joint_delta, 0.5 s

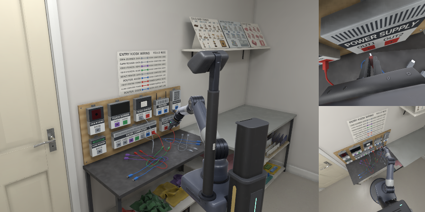R joints 15 64 47 28 41 -48, 781 -127 96, 56 16 -81, 27 -96 -1, 11. Torso joints 442. Base. Camera -828 842 820, 85 -46 -27, -48 -88 0

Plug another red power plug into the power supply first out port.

R492514469484508520489 B500500500
